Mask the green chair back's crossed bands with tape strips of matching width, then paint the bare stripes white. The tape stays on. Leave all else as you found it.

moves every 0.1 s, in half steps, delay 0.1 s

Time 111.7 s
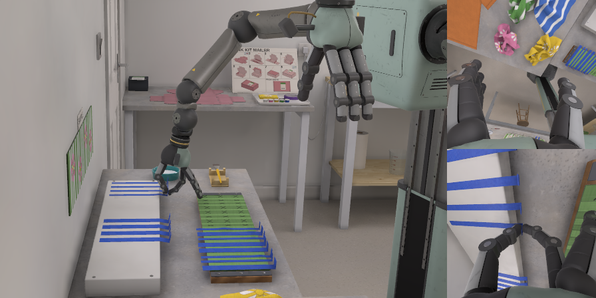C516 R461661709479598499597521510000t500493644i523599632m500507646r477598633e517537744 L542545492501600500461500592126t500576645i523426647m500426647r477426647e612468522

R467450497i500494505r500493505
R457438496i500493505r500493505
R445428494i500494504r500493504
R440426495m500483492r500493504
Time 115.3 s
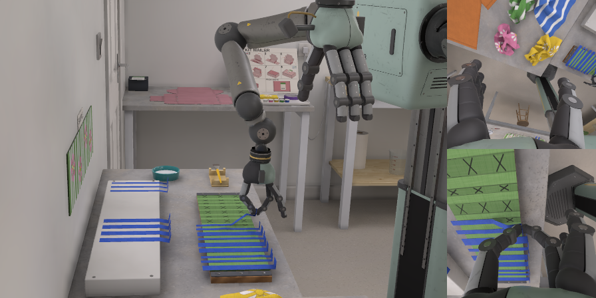C516 R528662668497600501599503510000t500493644i523579645m500507646r477578645e507545724 L542545492501600500461500592126t500576645i523426647m500426647r477426647e612468522

R503520501
hold
hold
hold
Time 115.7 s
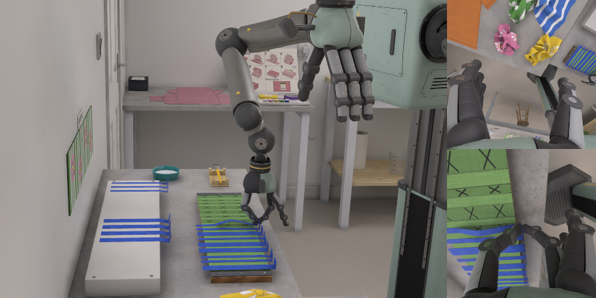C516 R529667668500600500600500510000t500493644i523579645m500507646r477578645e508548724 L542545492501600500460500592126t500576645i523426647m500426647r477426647e612468522

hold
hold
hold
hold
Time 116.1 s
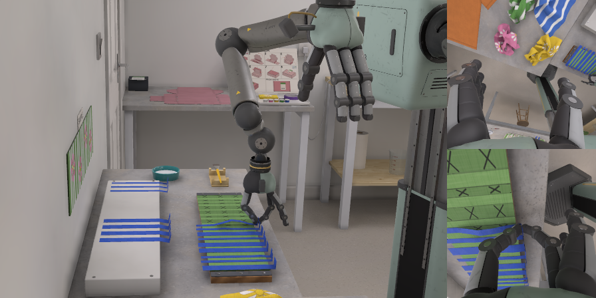C516 R529667668500600500600500510000t500493644i523579645m500507646r477578645e508548724 L542545492501600500461500592126t500576645i523426647m500426647r477426647e612468522

hold
R502500503
hold
hold
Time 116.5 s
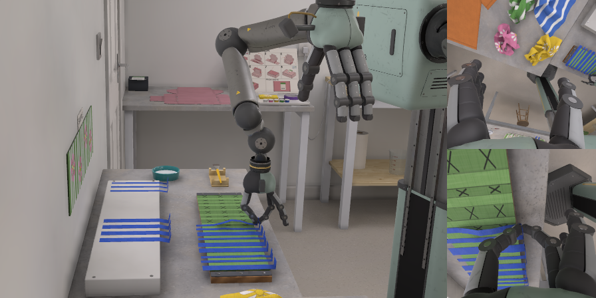C516 R529667668500600500600500510000t500493644i523579645m500507646r477578645e508548724 L542545492501600500461500592126t500576645i523426647m500426647r477426647e612468522

hold
Rt500505498m500491496
Rt500499500m500499500
Rm500501500
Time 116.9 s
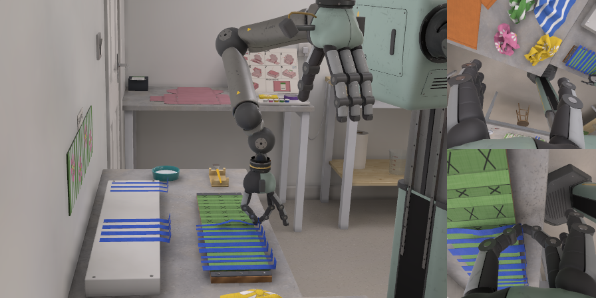C516 R529667668500600500600500510000t500493644i523579645m500507646r477578645e508548724 L542545492501600500461500592126t500576645i523426647m500426647r477426647e612468522

hold
R501500502t500499499m500501499
R500502500t500499500
R499504503t500495500i500502499m500504500r500502499
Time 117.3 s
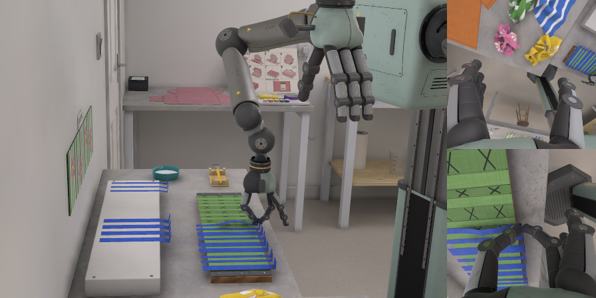C516 R529667668500600500600500510000t500492644i523579645m500509646r477578645e508548724 L542545492501600500461500592126t500576645i523426647m500426647r477426647e612468522

R499504503t500491500i500512493m500508500r500512494
R499504503t500488501i500514492r500517491
R499500503502500499500t500487502i500515491r500514492
R500482504501500494500t500488503i500513491m500502501r500512491
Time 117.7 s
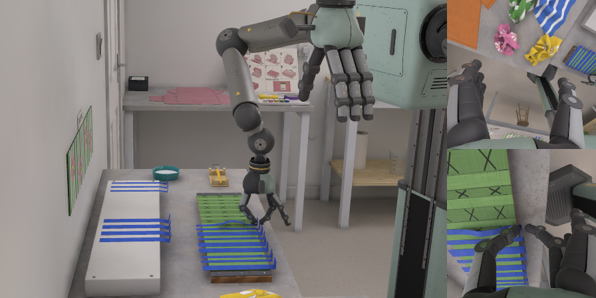C516 R529668668500600500600500510009t500488642i523588640m500515646r477589640e508549724 L542545492501600500461500592126t500576645i523426647m500426647r477426647e612468522

R498464501500500488500t500490503i500509492r500505496
R486458499502500480500t500498501r500505496
R474468500502500473500t500503500i500504496
R463488497504500472500i500502498r500504496
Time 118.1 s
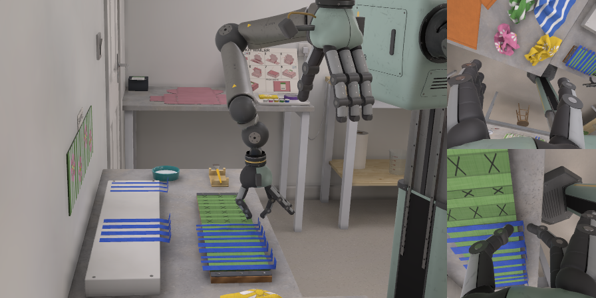C516 R527662669509600501599491510023t500477645i523598633m500517647r477598633e507544725 L542545492501600500461500592126t500576645i523426647m500426647r477426647e612468522

R459510495503500475500r500503497
R464530494r500503497
R466538498500500496500i500502498r500503498
R449526496e491504470
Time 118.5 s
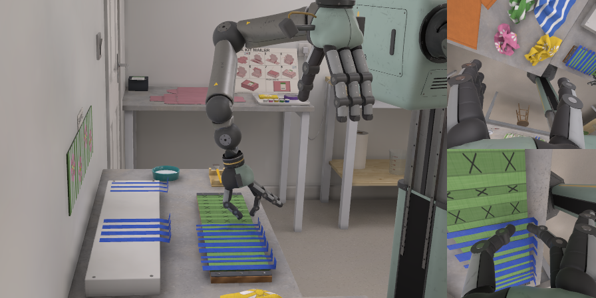C516 R519663667526597503596474509019t500480645i523597634m500517647r477599633e506544721 L542545492501600500460500592126t500576645i523426647m500426647r477426647e612468522

R426508494r500503497
R411502493
R412498491
R412484491500500507500t500495502
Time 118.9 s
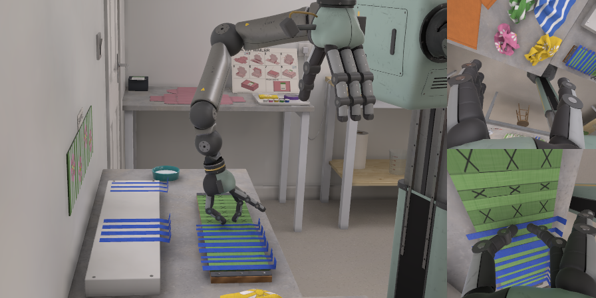C516 R505666666526596503596474509015t500484644i523596635m500517647r477602630e504544715 L543545492500600500461500592126t500576645i523426647m500426647r477426647e612468522

R423470493498500513500t500495502
R447462498499500514500t500498501
R467464499499500514500t500500499
R485476498
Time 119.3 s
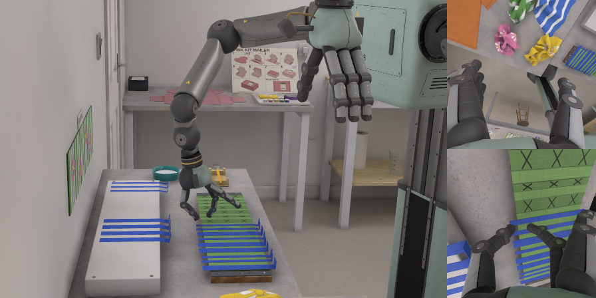C516 R488662664520598502598480509019t500480646i523595635m500517647r477602629e502541712 L542545492501600500461500592126t500576645i523426647m500426647r477426647e613468522

Rt500501500
hold
hold
R501500502
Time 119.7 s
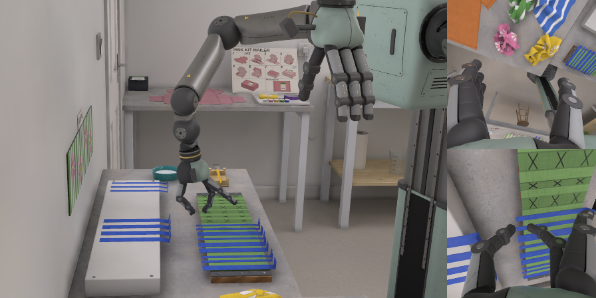C516 R486659664516599502598484510018t500481645i523595635m500517647r477602629e502539713 L542545492501600500460500592126t500576645i523426647m500426647r477426647e613468522

hold
hold
hold
R520502497
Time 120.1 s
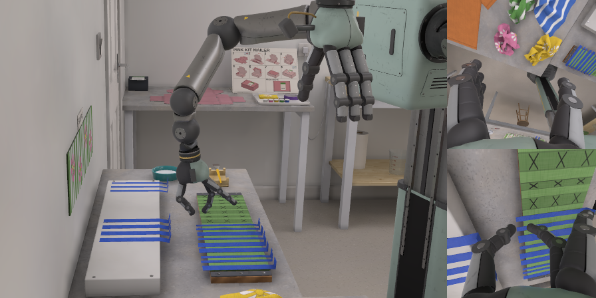C516 R486659664516599502598484510018t500481645i523595635m500517647r477602629e502539713 L542545492501600500461500592126t500576645i523426647m500426647r477426647e613468522

R540506492500500496500
R565512488501500490500
R586516483503500489500e500512488
R584518484501500490500
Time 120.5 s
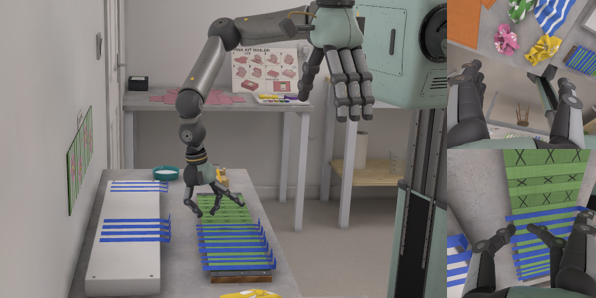C516 R494660662519598502598480509018t500481645i523595635m500517647r477602629e502541713 L542545492501600500460500592126t500576645i523426647m500426647r477426647e613468522

R570518485501500490500
R543522490
R518522496
R506512501
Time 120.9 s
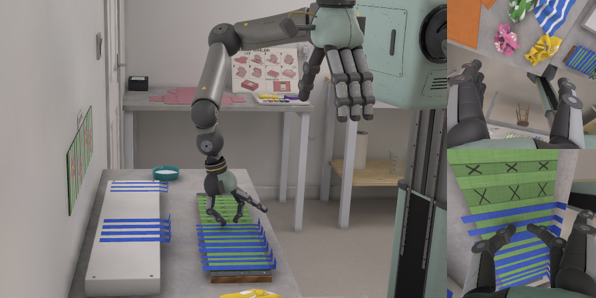C516 R509665659525597504596474509018t500481645i523595635m500517647r477602629e503545710 L542545492501600500460500592126t500576645i523426647m500426647r477426647e612468522

R504506502t500499500
hold
hold
Rt500498501
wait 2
R501486502t500497501
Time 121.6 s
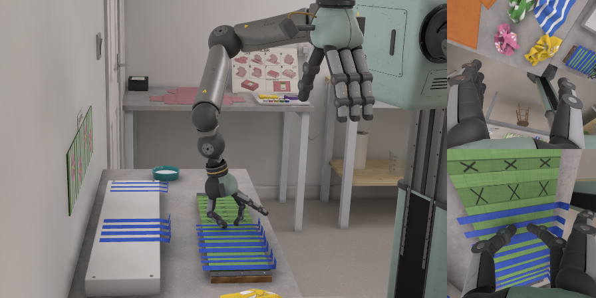C516 R509666659525597503596475509017t500482644i523595635m500517647r477602629e503546710 L542545492501600500461500592126t500576645i523426647m500426647r477426647e612468522

R491472501
R458466493497500507500t500499500
R427472484498500515500
R409476478499500517500t500501500
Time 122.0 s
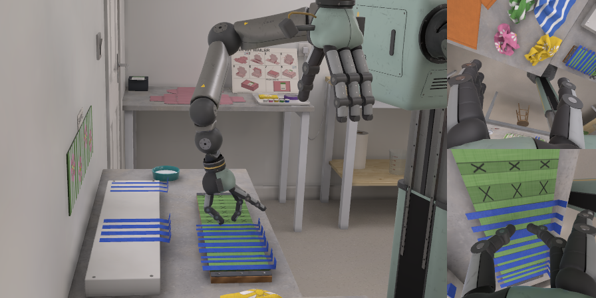C516 R505662658523597503597476509019t500480645i523595635m500517647r477602629e502543711 L542545492501600500460500592126t500576645i523426647m500426647r477426647e612468522

R411478470500500519500
R423478447497500525500e488484451
R442480425497500530500
R452480414497500533500
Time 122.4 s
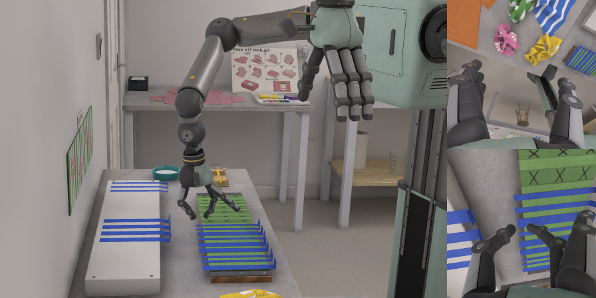C516 R486657650509600501599491509018t500481645i523595635m500517647r477602629e500539704 L542545492501600500461500592126t500576645i523426647m500426647r477426647e613468522

R458484413497500533500
R459492422497500530500
R462502434497500525500
R470518460498500515500
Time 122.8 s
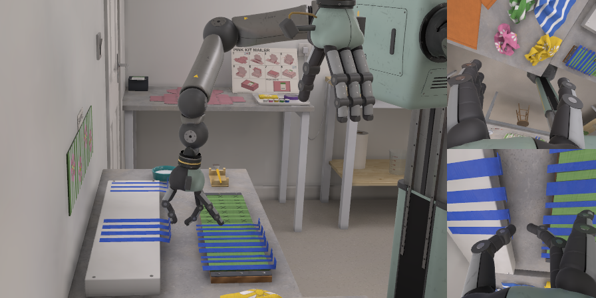C516 R475654631485599499598515510018t500481645i523595635m500517647r477602629e499539691 L543545492501600500461500592126t500576645i523426647m500426647r477426647e613467521

R478526483
R489518497499500503500
hold
R502498503
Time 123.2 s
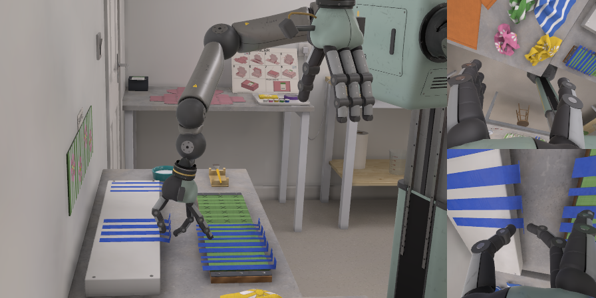C516 R470659625479598499597521509018t500481645i523595635m500517647r477602629e500543684 L542545492501600500461500592126t500576645i523426647m500426647r477426647e613467521

hold
hold
hold
hold
R498508501t500504500i500507494m500496500
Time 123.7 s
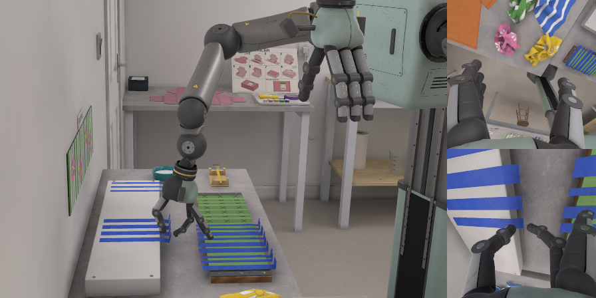C516 R470659625478598498597522510018t500481645i523595635m500517647r477602629e500543685 L542545492501600500460500592126t500576645i523426647m500426647r477426647e613467521

R498518501t500505500m500494500
Rt500505500m500494500
R501504502t500505500m500494500
Rt500505500m500494500
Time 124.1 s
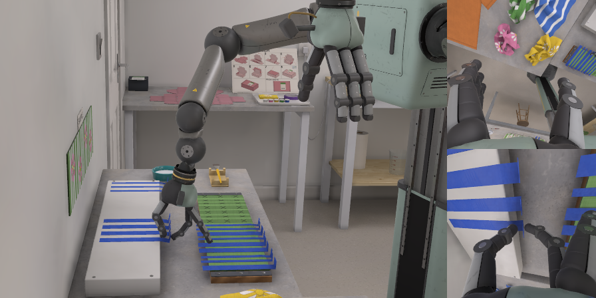C516 R469661625478598498597522510010t500485645i523600632m500512647r477602629e501544684 L542545492501600500461500592126t500576645i523426647m500426647r477426647e613467521

Rt500505500m500497500
Rt500505500m500499499
Rt500505500m500500499
Rt500503498m500492497r500499501
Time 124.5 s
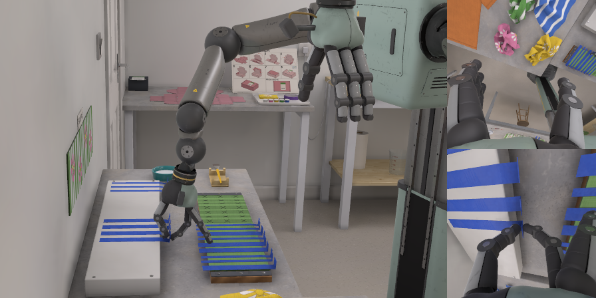C516 R469661625478598498597522510002t500490645i523600631m500509647r477602629e501544684 L543545492501600500461500592126t500576645i523426647m500426647r477426647e613467521

Rt500506496i500499501m500485494r500495504
Rt500509494i500496503m500479490r500494505
R499496503t500510495i500493505r500494505
R489482502i500493505r500494505
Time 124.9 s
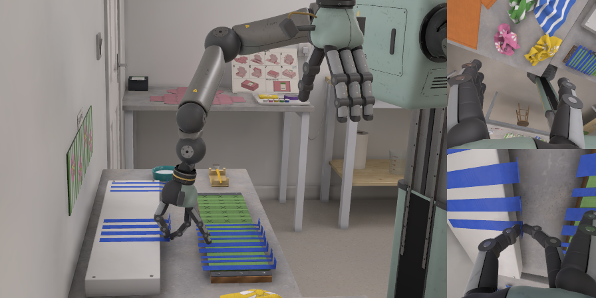C516 R469661625478598498597522510000t500493644i523599633m500507646r477599632e501544684 L542545492501600500461500592126t500576645i523426647m500426647r477426647e613467521

R478466499t500509496i500493505r500493505
R466450498i500493504r500493505
R456438497i500493504r500493504
R446428496i500493504r500493504
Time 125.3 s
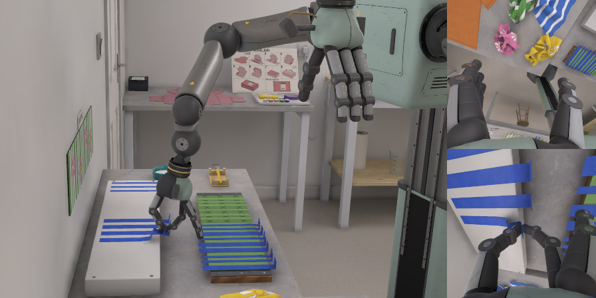C516 R465655625478598498597522509000t500493643i523590639m500506646r477591638e500541684 L542545492501600500461500592126t500576645i523426647m500426647r477426647e613467521

R440426495i500493504r500493504e497458480
R446426496i500493504r500493504
R458426497
R478430499
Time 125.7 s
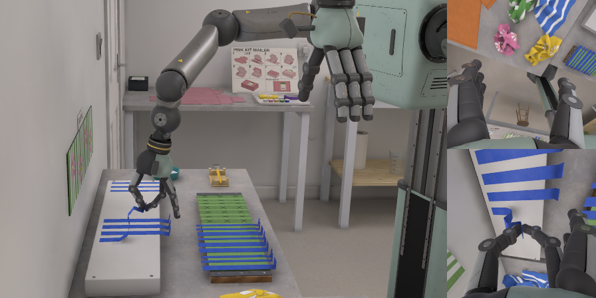C516 R452640623478598498597522509000t500493644i523581644m500506646r477583643e499532682 L542545492501600500460500592126t500576645i523426647m500426647r477426647e613468522

R497432502
R509432504
R518438506
R532452513
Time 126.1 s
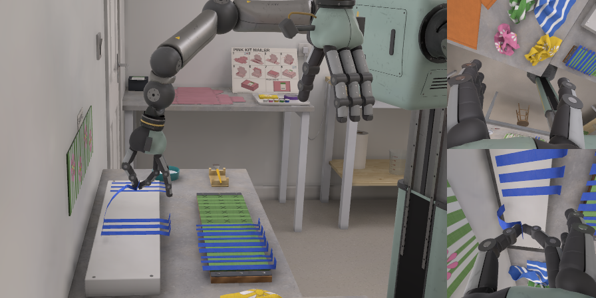C516 R450625623478598498597522509000t500493644i523579645m500506646r477580644e499524684 L542545492501600500461500592126t500576645i523426647m500426647r477426647e613468522

R547472527
R553490552501500497500
R551496572e504490571
R550498584501500497500e508492582
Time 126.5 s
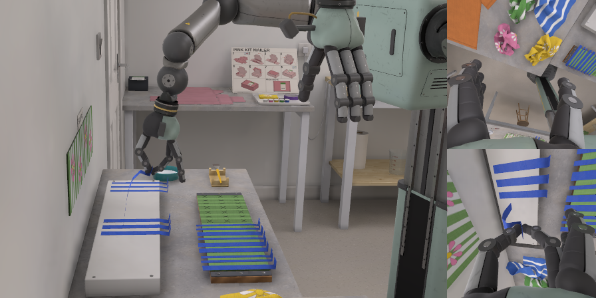C516 R458618629478598498597522509000t500493644i523579645m500506646r477580644e499519694 L542545492501600500461500592126t500576645i523426647m500426647r477426647e613468522

R551500586e513494581
R550500584501500497500
R549500580500500496500
R550498582
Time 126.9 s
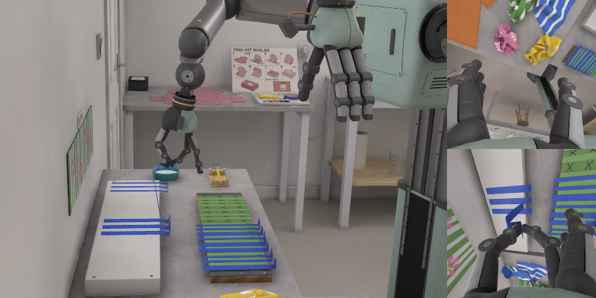C516 R469618647480598498597521510000t500493644i523579645m500506646r477580644e501517713 L542545492501600500461500592126t500576645i523426647m500426647r477426647e613468522

R550500582501500497500
R552504581501500497500
R552516573501500497500
R550546554501500497500e521518539
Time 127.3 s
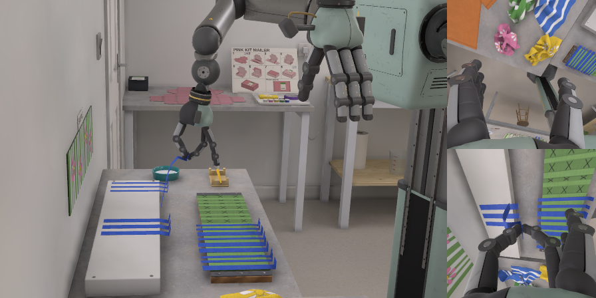C516 R480618664482598498598519510000t500493644i523579645m500506646r477580644e508518731 L542545492501600500460500592126t500576645i523426647m500426647r477426647e613468522

R549574531
R563570515501500497500
R585558511
R599544512500500496500
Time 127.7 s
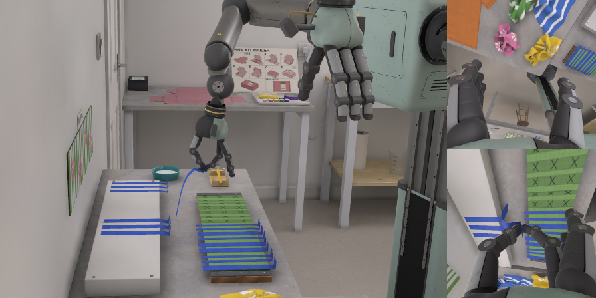C516 R491631673483599499598517510000t500493644i523579645m500506646r477580644e512524738 L542545492501600500460500592126t500576645i523426647m500426647r477426647e612468522

R603536512500500493500
R598544510501500490500
R587560508503500489500
R572574507502500487500e499554487
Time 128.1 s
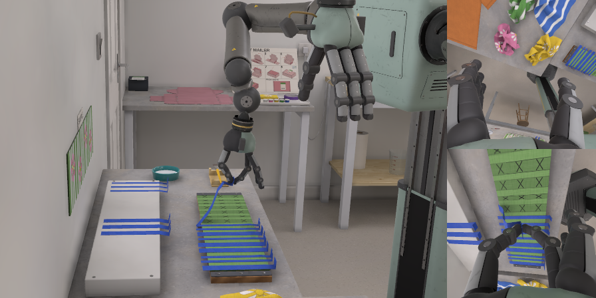C516 R513641675488599499599512510000t500493644i523579645m500506646r477580644e512531739 L543545492501600500460500592126t500576645i523426647m500426647r477426647e612468522

R558580507500500488500
R544578506499500491500
R528568504499500494500
R517552501499500494500
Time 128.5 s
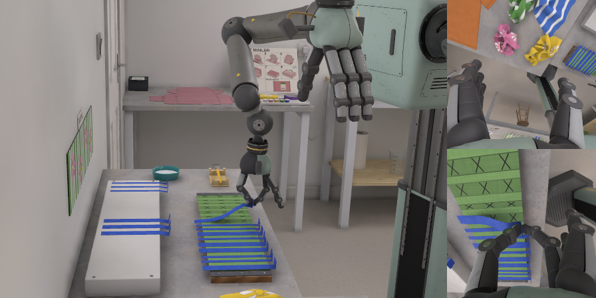C516 R526658676496600500599504510000t500493644i523579645m500506646r477580644e512542736 L542545492501600500461500592126t500576645i523426647m500426647r477426647e612468522

R508538502501500494500
R503520501
hold
hold
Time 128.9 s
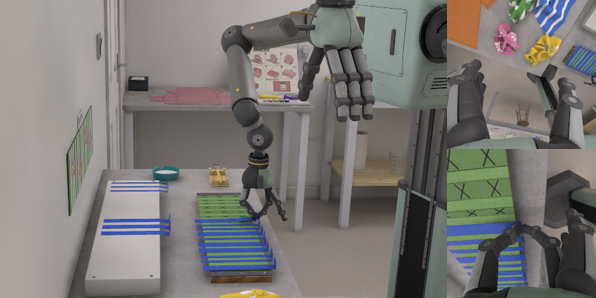C516 R528667677500600501600500510000t500493644i523579645m500506646r477580644e512547733 L542545492501600500460500592126t500576645i523426647m500426647r477426647e612468522

hold
hold
hold
hold
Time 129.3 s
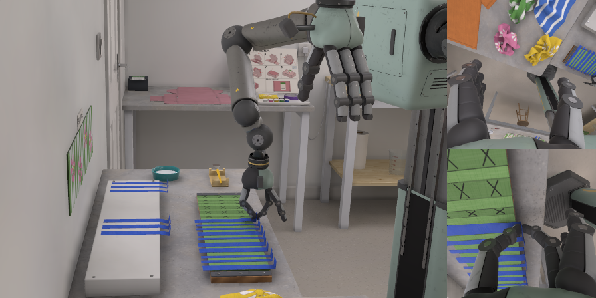C516 R528667676500600501600500510000t500493644i523579645m500506646r477580644e512547733 L542545492501600500461500592126t500576645i523426647m500426647r477426647e612468522

Rt500504498m500490496r500499500
Rt500499500m500499500r500501500
Rm500501500r500501500
hold
Rt500499500m500500499r500499500
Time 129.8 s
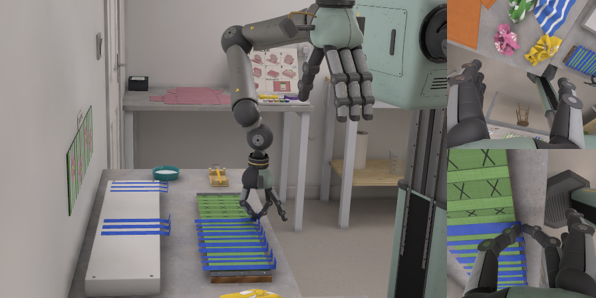C516 R528667676500600501600500510000t500492644i523579645m500508647r477581644e512547733 L542545492501600500460500592126t500576645i523426647m500426647r477426647e612468522

Rm500501499
R503500501t500495500i500502499m500505500r500501499
Rt500490500i500512493m500510500r500512493
Ri500514492m500508500r500515491
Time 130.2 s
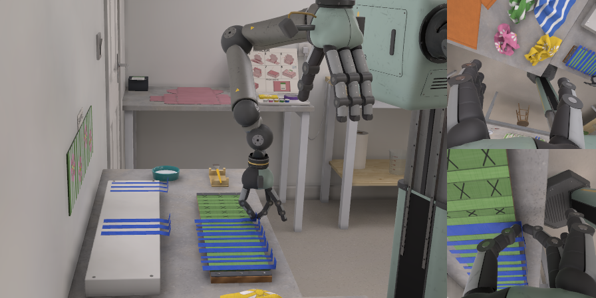C516 R528667676500600501600500510002t500490644i523579645m500510646r477580644e512547733 L542545492501600500460500592126t500576645i523426647m500426647r477426647e612468522

Rt500494501i500514492r500515490
Ri500513491r500512491
Ri500510492r500508493
Rr500505496
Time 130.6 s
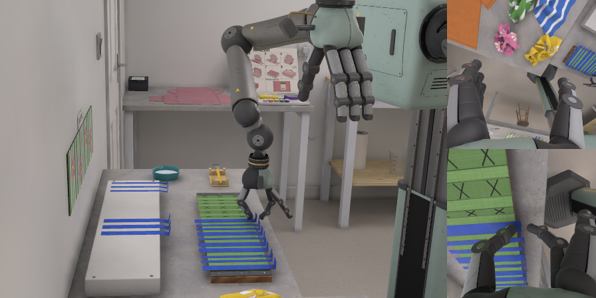C516 R528667676500600501600500510018t500482645i523596635m500517646r477597634e512547733 L542545492501600500461500592126t500576645i523426647m500426647r477426647e612468522

Rr500503498
R501500502i500502498
hold
R498502501
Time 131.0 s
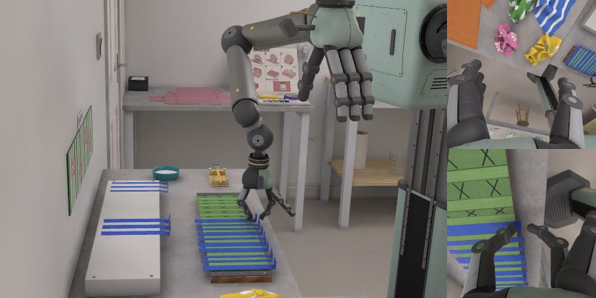C516 R528667676500600501600500510018t500481645i523602630m500517646r477603629e512547733 L542545492501600500461500592126t500576645i523426647m500426647r477426647e612468522

R498506501
R500506500t500499500
hold
R503494501500500496500
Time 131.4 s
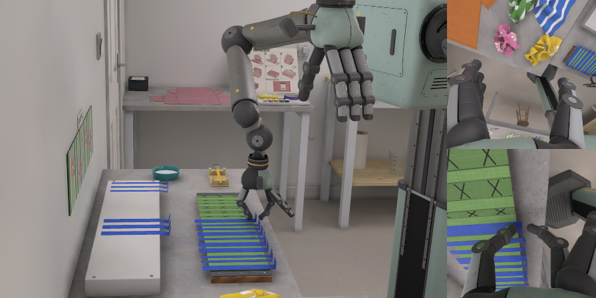C516 R528667676499600501600501510017t500483644i523603629m500517646r477602630e512548733 L542545492501600500461500592126t500576645i523426647m500426647r477426647e612468522

R503474501501500490500t500497501
R493462500501500483500t500499501
R480462498501498476500e488468491
R467476497502498473500
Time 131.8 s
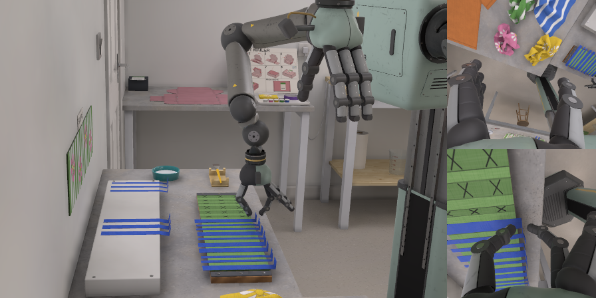C516 R527663676506600501599494509019t500481645i523603629m500517646r477602630e512545734 L542545492501600500461500592126t500576645i523426647m500426647r477426647e612468522

R460498496502500473500
R460520496504500479500
R468536498
R461534498501500497500
